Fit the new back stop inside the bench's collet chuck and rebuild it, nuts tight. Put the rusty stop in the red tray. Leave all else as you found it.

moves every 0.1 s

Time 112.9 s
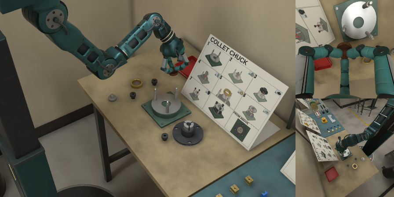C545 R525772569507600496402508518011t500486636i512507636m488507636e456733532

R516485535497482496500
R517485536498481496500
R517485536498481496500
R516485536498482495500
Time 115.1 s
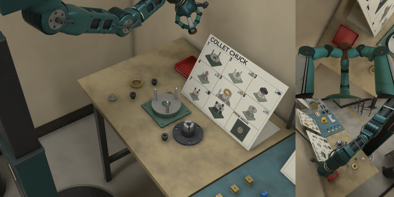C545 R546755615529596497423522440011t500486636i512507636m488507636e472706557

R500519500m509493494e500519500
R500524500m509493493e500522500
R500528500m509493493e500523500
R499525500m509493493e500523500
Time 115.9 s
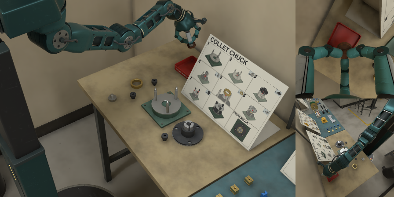C545 R546775615529596497423522440011t500486636i512507636m488507636e472725557

R500522500m509493493e500523500
R500521500m509493493e500523499
R500522500m509493493e500523500
R499522500m509493493e500523500
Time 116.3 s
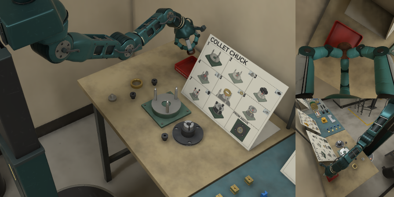C545 R546783615529596497423522440011t500486636i512507636m488507636e472734557

R499522500m509493493e500523500
R500521500m509492493e500523500
R500523500m509492493e500523499
R500522500m509492493e500523499
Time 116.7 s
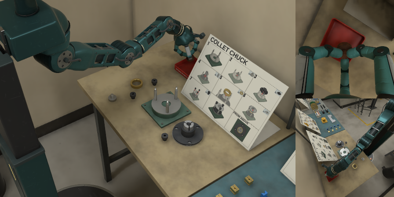C545 R546794615529596497423522440011t500486636i512507636m488507636e472744557

R500520500m508492493e500523500
R500515500m508492493e500522500
R500509500m508492493e500515500
R500503500m508492493
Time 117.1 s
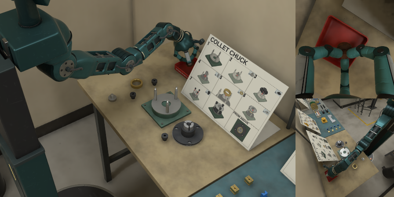C545 R546801615529596497423522440011t500486636i512507636m488507636e472752557

Ri491494493m508492493
Ri491494493m508492493
Ri491494493m508492493
Ri491494493m508492493
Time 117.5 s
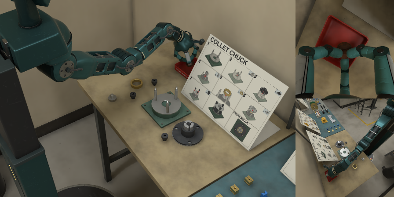C545 R546801615529596497423522440011t500486636i512507636m488507636e472752557

R500502500i491494493m508492493
R501509501i491494493m508492493
R502516502i491494493m508492493
R501518502i491494493m508492493
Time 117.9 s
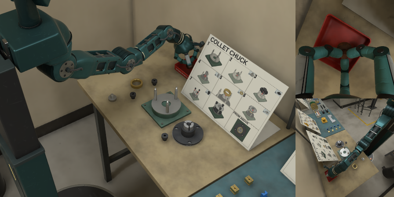C545 R547805616529596497423521440011t500486636i512507636m488507636e473751557

R501517501i491494493m508492493
R500514501i491494493m508492493
R500509500i491494493m508492493
R500504500i491494493m508492493
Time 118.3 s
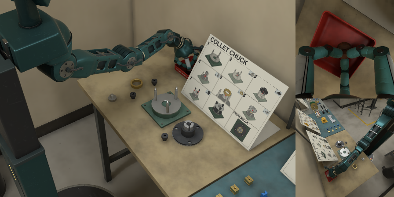C545 R547811616529596497423522440011t500486636i512507636m488507636e473749558

Ri492494493m508492493
Ri492494493m508492493
Ri492494493m508492493
R499500500500499500500t500505497i493496495m506494495
Rt500502499i498498498m502498498
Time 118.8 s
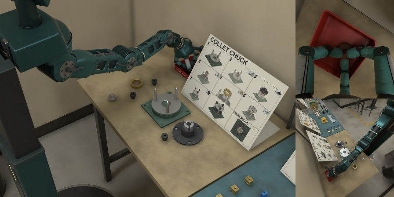C545 R547811616529596497423522440011t500486636i512507636m488507636e473749558

R500501500t500499500i501500500m499500500
Rt500499500i501501500
Rt500498500i502501500m499501500
Rt500498500i502501500m498501500
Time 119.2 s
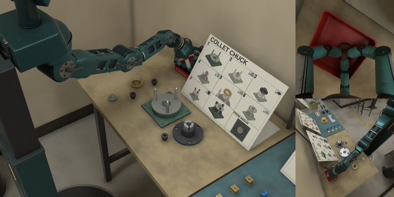C545 R547811616529596497423522440015t500483637i514508636m487508636e473749558

Rt500494499i505503500m494503500
Rt500492500i508504500m492505500
hold
hold
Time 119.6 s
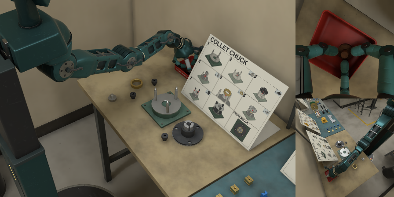C545 R547811616529596497423522440032t500476636i521512636m479512636e473749558

hold
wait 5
R500499500
R500495500e500494500
R500489500e500488500
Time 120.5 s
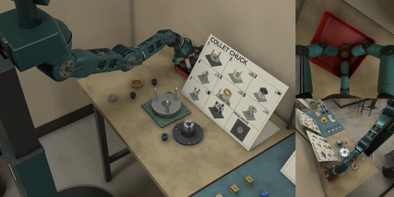C545 R547810616529596497423522440033t500475636i522512636m478512637e473749558

R500482500e500482500
R500478499e499481499
R500473499e499480499
R500474499e499479499
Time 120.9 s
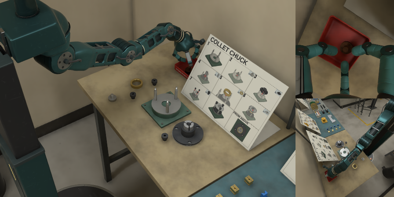C545 R547802616529596497423522440033t500475636i522512636m478512637e473741558

R500475500e500478500
R499478500e500478500
R500478500e500478500
R500478500e500478500
